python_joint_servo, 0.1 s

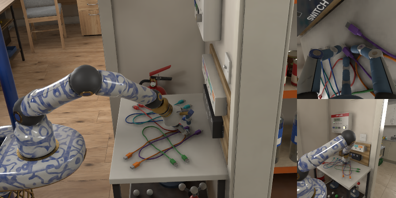R joints 35 55 56 107 93 -16 37, 635 151 879, 50 40 -77, -60 -48 -64, 26, tips 0 -21 147, 18 10 146, -18 9 146. Torso joints 514. Base. Camera 553 -1216 1763, -4 88 -48, 100 1 -6
arm.servo_j([0.602, 0.961, 0.984, 1.862, 1.621, -0.278, 0.644])
arm.gripper.move(0.026)
arm.move_thumb(0.000, -0.021, 0.147)
arm.move_index(0.018, 0.010, 0.146)
arm.move_middle(-0.018, 0.009, 0.146)
torso.move(0.514)
base.move(0.000, 0.000, 0.000)

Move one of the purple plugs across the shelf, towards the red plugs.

arm.servo_j([0.597, 0.968, 0.982, 1.852, 1.623, -0.281, 0.641])
arm.gripper.move(0.028)
arm.move_thumb(0.000, -0.022, 0.147)
arm.move_index(0.019, 0.012, 0.147)
arm.move_middle(-0.019, 0.012, 0.147)
